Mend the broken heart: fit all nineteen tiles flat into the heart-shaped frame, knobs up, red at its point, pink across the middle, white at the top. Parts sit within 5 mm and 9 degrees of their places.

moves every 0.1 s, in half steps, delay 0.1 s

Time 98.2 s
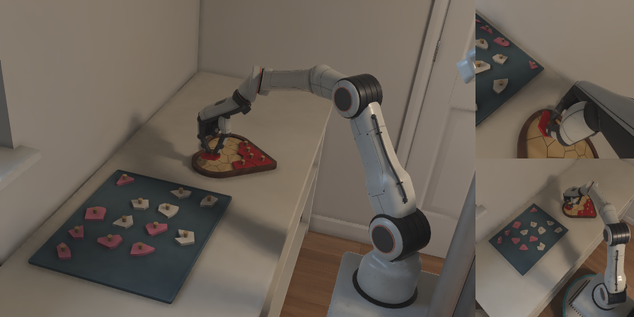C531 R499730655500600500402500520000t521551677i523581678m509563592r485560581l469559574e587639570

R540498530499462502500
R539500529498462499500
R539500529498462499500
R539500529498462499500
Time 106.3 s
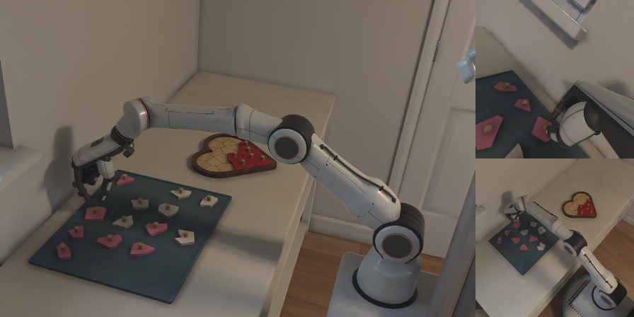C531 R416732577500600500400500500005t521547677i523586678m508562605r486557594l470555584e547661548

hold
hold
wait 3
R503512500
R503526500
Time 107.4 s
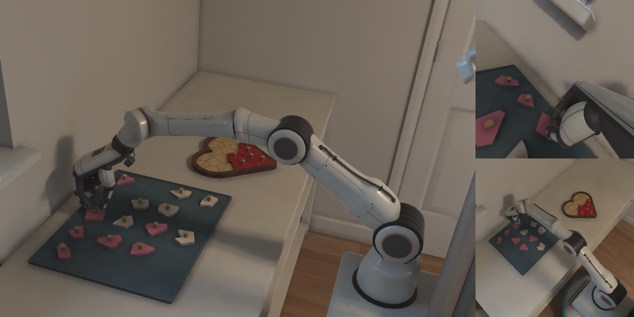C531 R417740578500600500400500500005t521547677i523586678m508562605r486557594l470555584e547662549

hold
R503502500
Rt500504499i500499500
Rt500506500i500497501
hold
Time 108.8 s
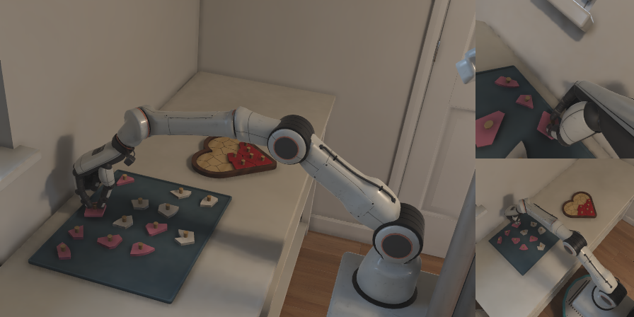C531 R416736578500600500400500500000t521552676i523583679m509563598r486557586l470557578e547661549

R503468500m500500498r500501499
R501484498l500500501
R500492500
hold
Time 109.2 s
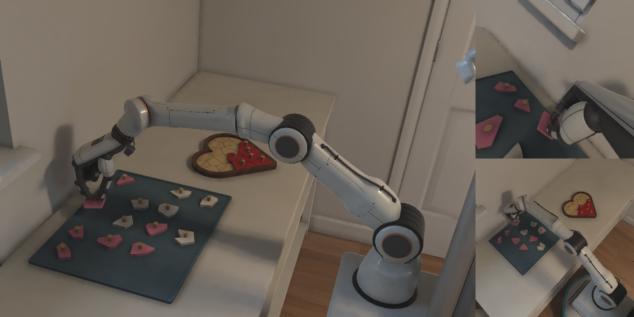C531 R416730578500600500400500500000t521552677i522583678m509563596r486558585l469557577e547660548

hold
R515500510500498500500
R531498522500496500500
R553496543500496500500
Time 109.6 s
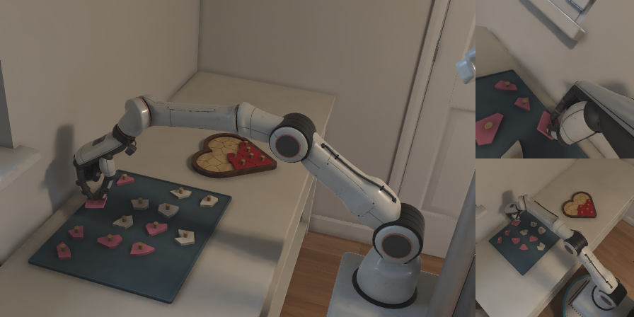C531 R418731579500600500400500499000t521552677i522583678m509563596r486558585l469557578e548660549

R571496555500494500500
R584498565497492500500
R588498569497492500500
R588498569498492499500t500505499m500500501
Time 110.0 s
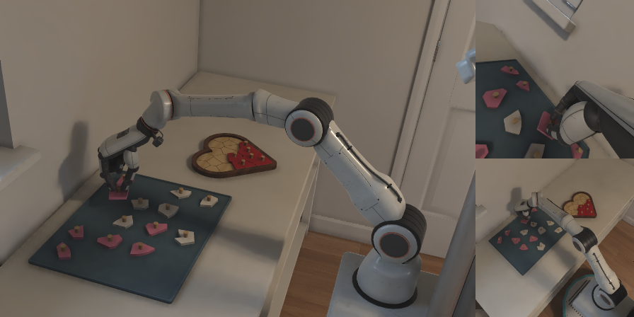C531 R434730592499600500400499494000t521552677i522583678m509563596r486558585l469557578e557650553

R590498570500492497500t500506498i501494498m500499500l501500499
R590498570498490499500t500507498m500500499r500501499
R590498570498490499500i501493498m500500497r499501498l500501498
R590498570500492497500m500501497r499501497l500501498
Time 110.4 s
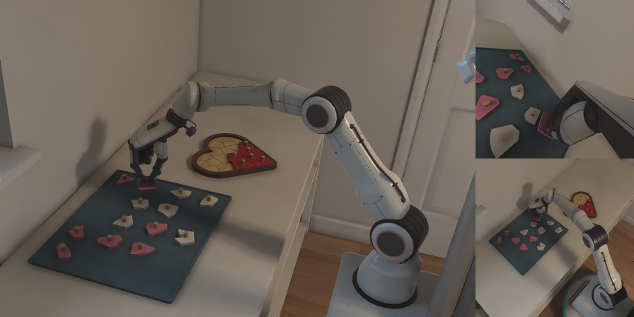C531 R453731607499600499401498488000t520552676i523582678m509563595r486559585l470558577e567644558

R591498572500492497500m500500497
R589498572498492499500r500501498l501500499
R587498571497490497500
R590500570498490496500
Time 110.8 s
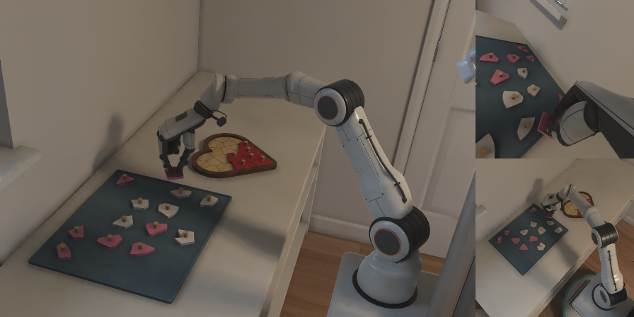C531 R472730623498600499402498482000t520552676i523582678m510563592r486560582l469558575e575641564

R588500569500492497500
R588498569498492499500
R588498569498492499500
R588500569500492497500
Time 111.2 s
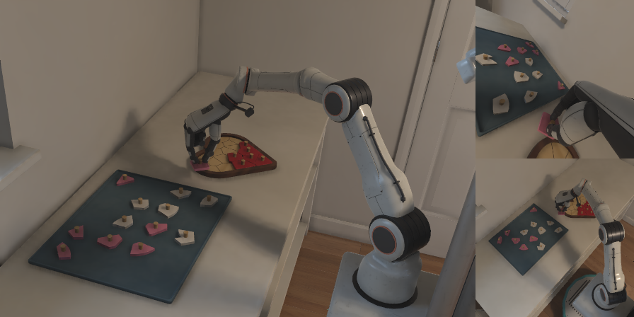C531 R491730639498600498403498475000t520552676i523582678m510563592r486560582l469558575e582642571

R584504565500492497500
R570516554497492497500
R551526539
R528530523500498497500
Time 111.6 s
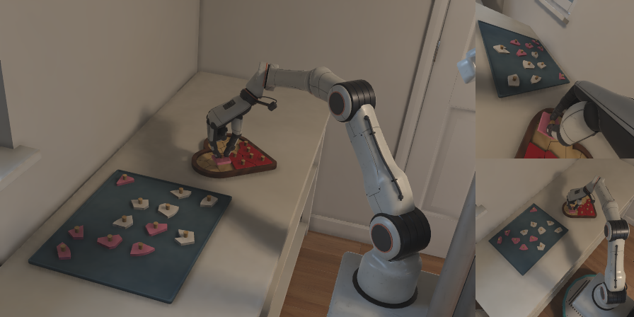C531 R506732651498600498405498470000t520552676i523582678m510563592r486560582l469558575e587646579

R509524508
R501514498
Rt501505499i501496499
Rm500500502r500500502l501499501
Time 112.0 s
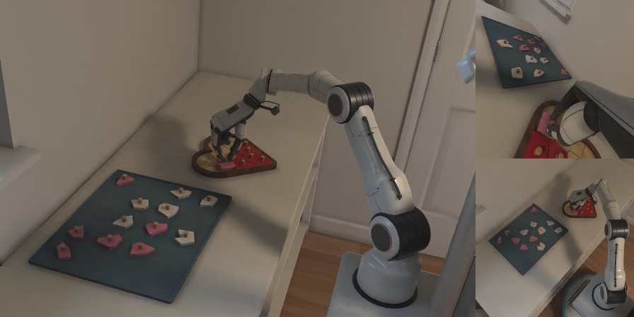C531 R510738654499600497405499469000t520552676i523582678m510563592r486560582l469558575e587649582

Rm500500503r500499503l501499502
R500498497
Rm499500502l500500502
hold
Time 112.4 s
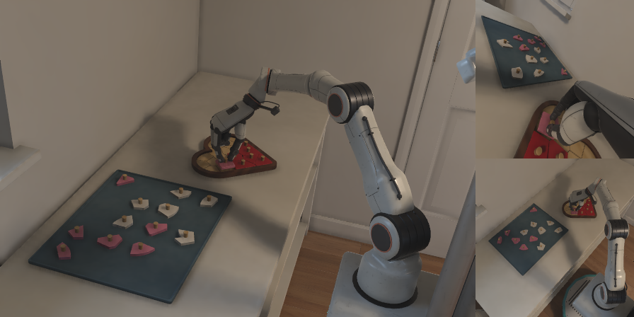C531 R510738654500600497405499469000t520552677i523583678m510563595r486559584l470557576e587649582

hold
hold
hold
R501496496
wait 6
R501498496500506503500
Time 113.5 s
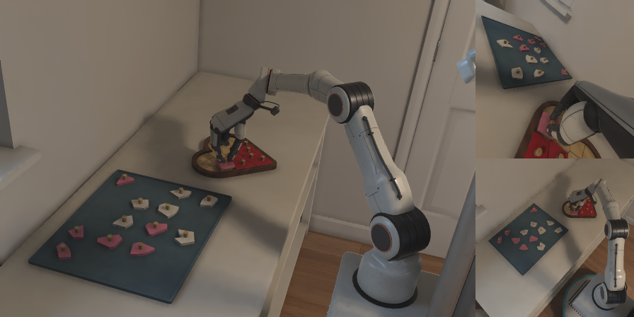C531 R510737653500600497405499469000t520552677i523583678m509563596r486559585l469558577e587649582

R501500496500512503500
R503502497499510502500
R503506497
R501508498
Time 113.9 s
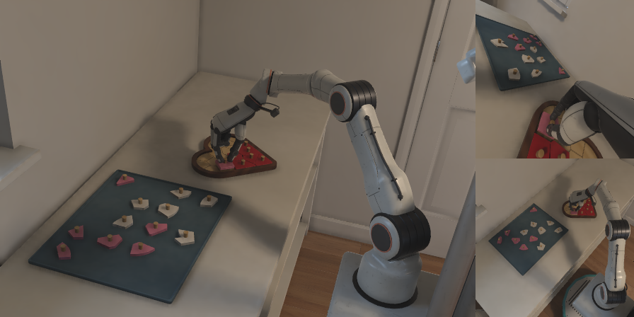C531 R510738653498600497403498475000t520552677i523583678m509563596r486559585l469558577e588647580

R501508498
R504506498
R508504496
R509500495
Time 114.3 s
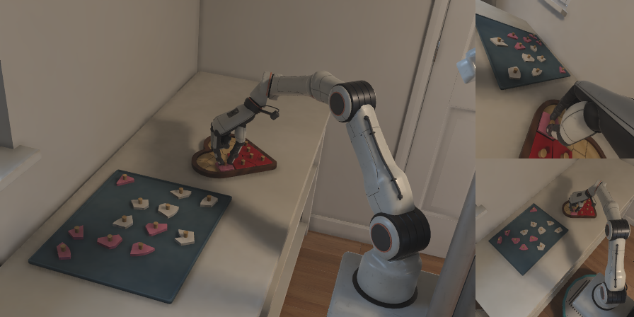C531 R510740653498600496403497475000t520552677i523583678m509563596r486559585l469558577e588647581

R508500496
R505500497
hold
hold
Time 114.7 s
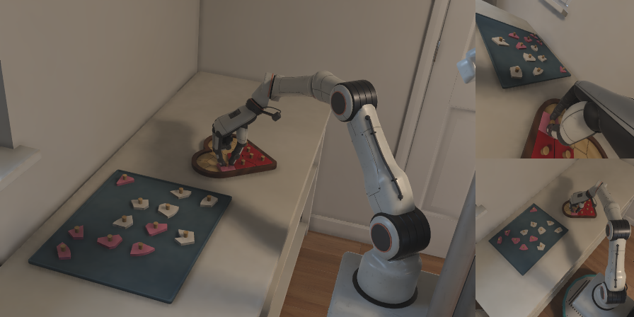C531 R511741652498600497403497475000t520552677i523583679m509563596r486559585l469558577e588647580

R501496498t501503499i500496499m500500501r500500501
Rt500501500i500499500r500500501
R500496497t500499500i500501500m500500499r500500499
R500492497t500499500i500501500m500500499r500500499
R501480498t500498500i500502500
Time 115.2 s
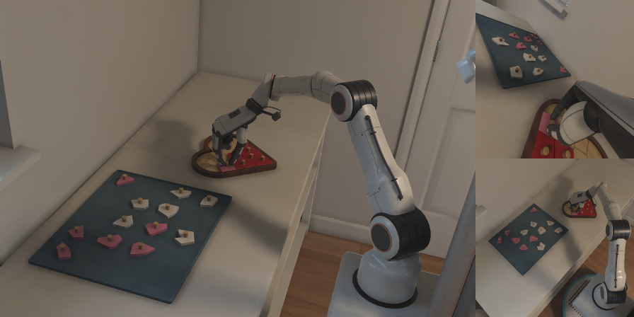C531 R511741652498600496403497475001t520551677i523584679m509563596r486559585l469558578e588647580

R498464496503500500500t500498500i500503500
R485446483503502500500t500497500m500500502r500500501l500500501
R471438463500504500500t501498500i499501500m500499505r500498504l500500502
R450454441500508500500m500499507r500497505
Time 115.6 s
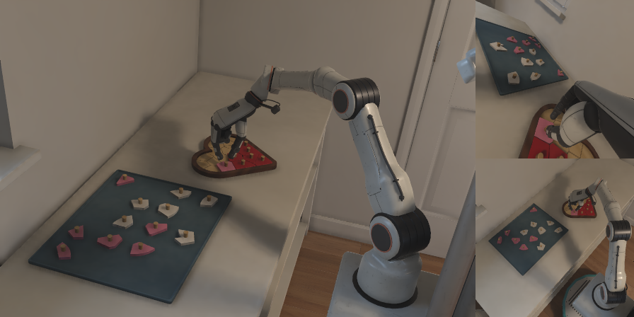C531 R509732650498600497403498477005t520548677i523587679m509563597r486559586l469558578e589644578

R435478424501512498500m500499505r500498504l500500502
R429494416501514498500i500499499m500500503r500500503l500500502
R429496416500514500500m500500503r500500503l500500502
R430496418500512500500t501499500l501500502
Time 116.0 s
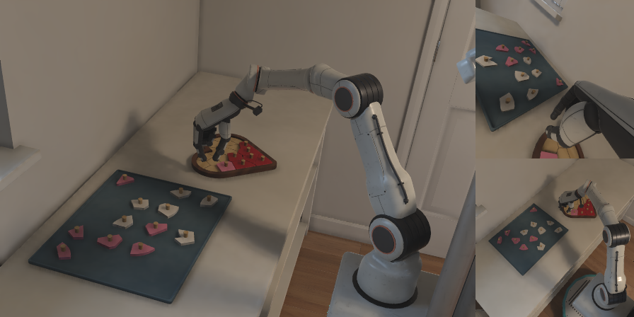C531 R494728634499600498401499486004t520548677i523586678m509561603r486556591l469557581e587637567

R430498418502512501500r500501502
R427498418502512501500l501499501
R427498418502512501500l500499501
R429496419502514501500l500499501
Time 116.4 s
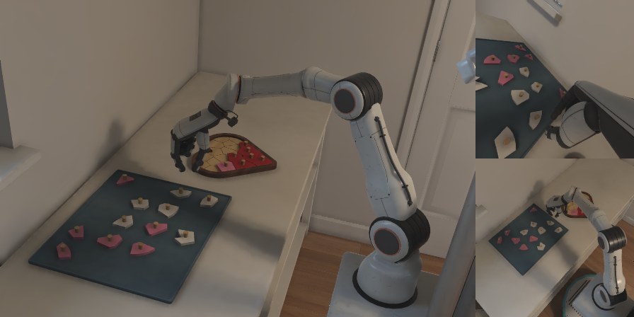C531 R479728616500600498400500495005t521547677i523586678m509561605r486557593l470557583e584634557

R429496416500514503500l500499501
R429498416500512503500l501499501
R429498416502512501500
R427498418502514501500
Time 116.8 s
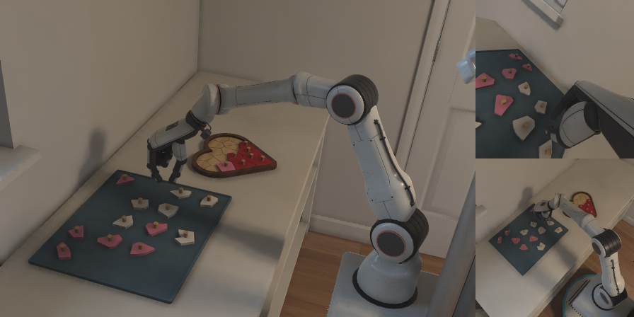C531 R463728598500600499400500505005t521547677i523586678m509561605r486557594l470556584e580632550

R429498419502514501500
R429498419500512500500
R426498417500512500500
R427498418502512501500
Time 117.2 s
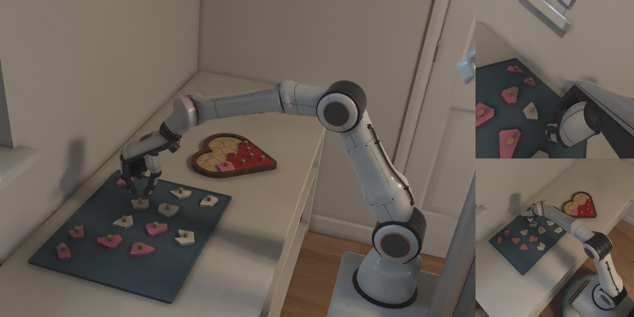C531 R446728580501600499401501515005t521547677i523586678m509561605r486557594l470556584e573634543

R429498416500514503500
R430498418500514503500
R431498421502512501500
R429498419502512501500
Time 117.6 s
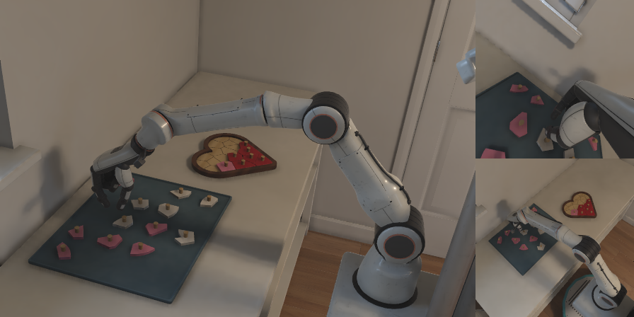C531 R430728562501600500403501525005t521547677i523586678m509561605r486557594l470556584e563639537

R427498418502514501500
R429498419502514501500
R432500422500512503500
R439504430500510503500
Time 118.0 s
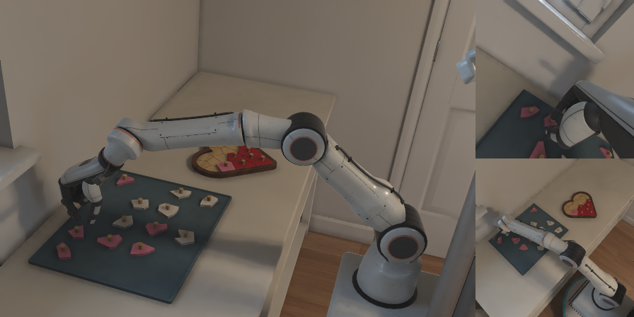C531 R414728544501600500406501535005t521547677i523586678m509561605r486557594l470556584e551650530

R450510444499508502500
R469516465499506502500
R487518487
R498508496
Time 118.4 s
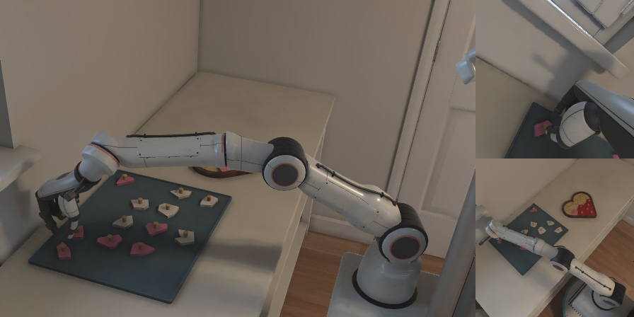C531 R405730534501600500409501540005t521547677i523586678m509561605r486557594l470556584e541664524

R500500500
hold
hold
hold
hold
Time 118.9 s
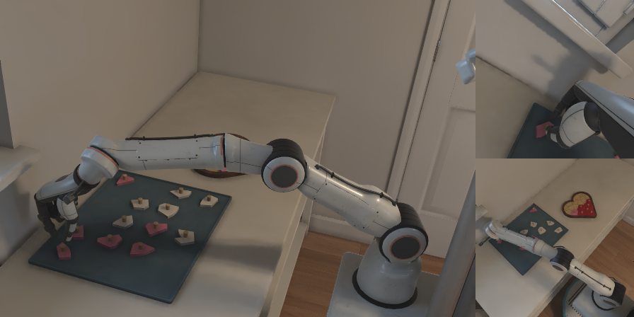C531 R404732533500600500409500540005t521547677i523586678m509561605r486557594l470556584e540665524

hold
R505498504
hold
hold
R502496501
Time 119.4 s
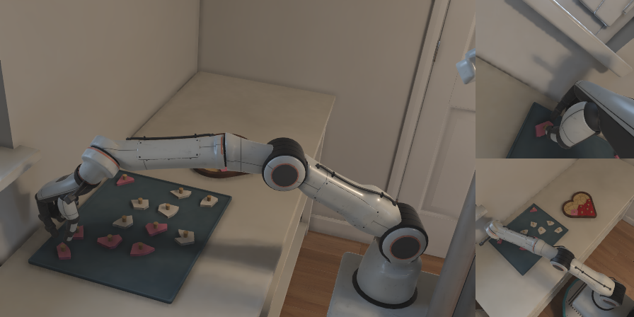C531 R405732533500600500409500540005t521547677i523586678m509561605r486557594l470556584e541664524

hold
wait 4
R505510504
R507524508
R505534507500502500500
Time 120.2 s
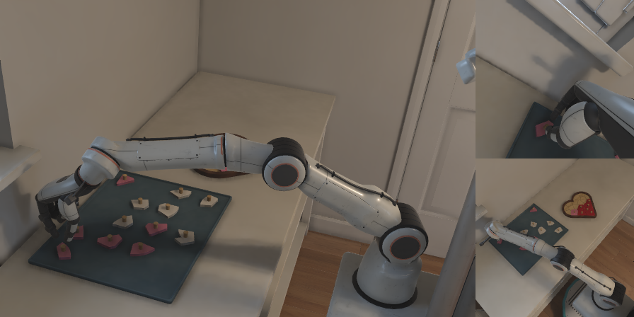C531 R405734534500600500408500540005t521547677i523586678m509561605r486557594l470556584e541664524

R503532503
R504530501
R503522503
R502510501
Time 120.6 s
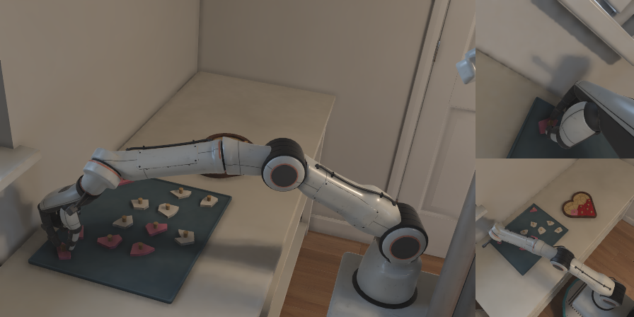C531 R405741535500600500409500541005t521547677i523586678m509561605r486557594l470556584e540665524

hold
Ri499500500
Rt500503500i500499500
Rt500506500i500496501
Rt500501500
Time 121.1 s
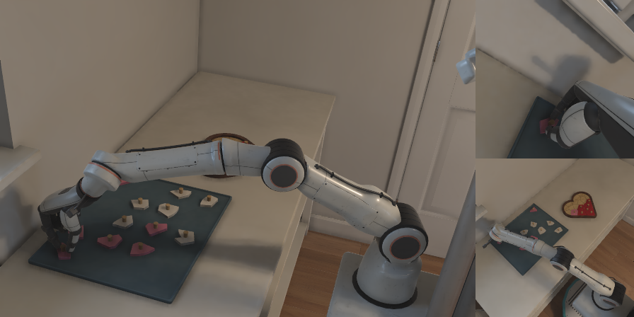C531 R405742534500600500409500541004t521547677i522585678m509561605r486557594l470556584e540665524

R503500503i500497500
Rt500504499i500497498m500500499r500500499
Rt501508498i501495497m500500496r500500496l500500496
R503498500i501495498m500500495l501500496
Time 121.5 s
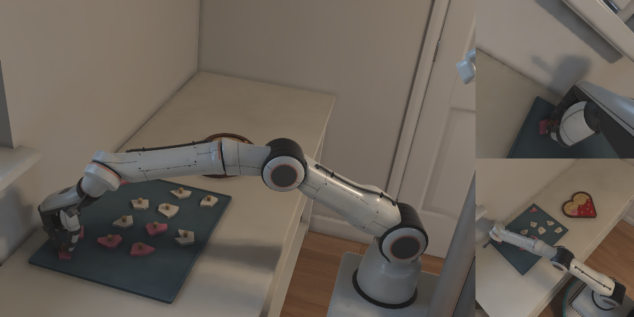C531 R405742535500600500409500541001t521550677i522582678m509562605r486557593l470556584e540665524

R503490500m500500495r500500496l501501496
R502478501m500500495r500500496l501501496
R502460501t500505499m500500496r500500496
R502450501t500503499i500497499m500500496r499501496l500501497
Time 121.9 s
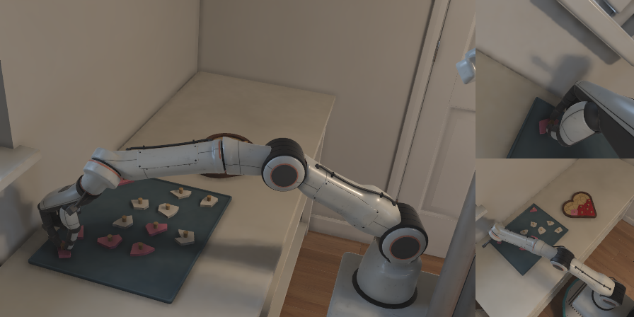C531 R405739535500600500409500541000t521551676i523582678m509562598r486557587l470557578e540665524

R503454500r499502498l500501499
R504466501m500500499
R502480501m500500501l500500501
R502492501
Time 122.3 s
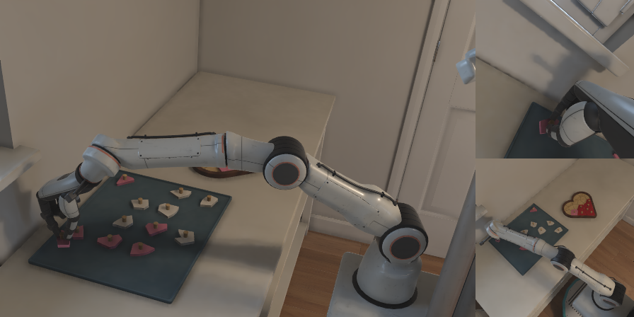C531 R405731535500600500409500541000t521551676i523582678m509562595r486558585l470558577e541664524

hold
hold
B500499500
B500490500
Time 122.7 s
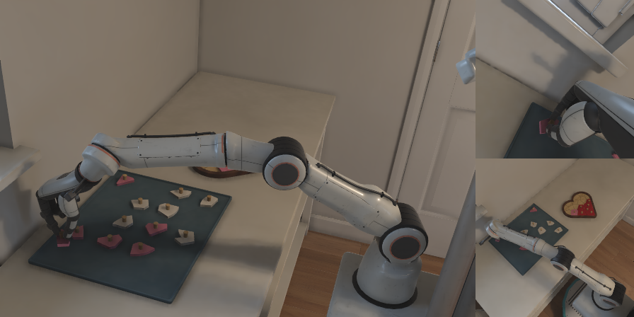C531 R405731534500600500409500541000t521551676i522582678m509562596r486559585l469558577e541664524

B499475500
B499462500
B499457500
B499464500
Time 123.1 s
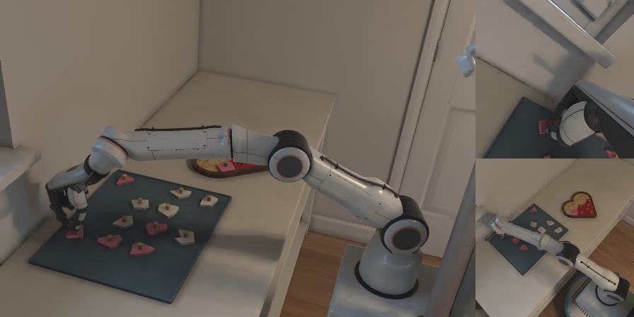C531 R408731544501600501409500541000t521551676i522582678m509562596r486559585l469558577e544664533

B499477500
hold
hold
hold
